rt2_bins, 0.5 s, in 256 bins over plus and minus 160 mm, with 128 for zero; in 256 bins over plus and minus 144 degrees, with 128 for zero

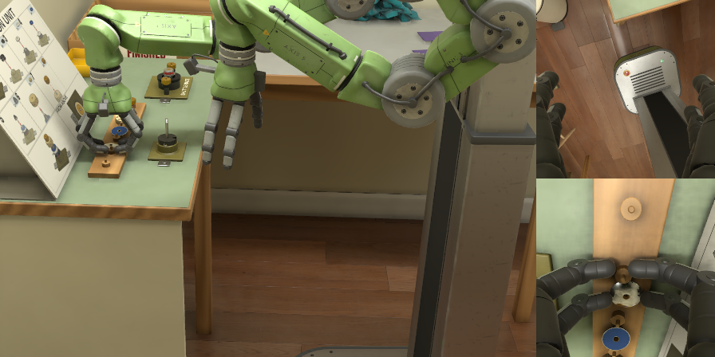R 591 -98 10, 0 4 -100, 100 8 0, 10, tips 18 -16 128, 18 10 126, -18 22 130, -18 -22 130. L 344 119 147, 4 -8 -100, -34 -94 6, 126, tips 18 74 147, 18 -74 147, -18 -74 147, -18 74 147. Base. Camera 329 1454 795, -3 -88 -48, -100 2 2

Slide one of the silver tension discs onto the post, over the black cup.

0 128 128 136 128 128 128 210 128 127 129 128 131 130 128 130 129 128 127 129 128 128 128 128 128 128 0 128 128 128 128 128 128 128 128 128 128 128 128 128 128 128
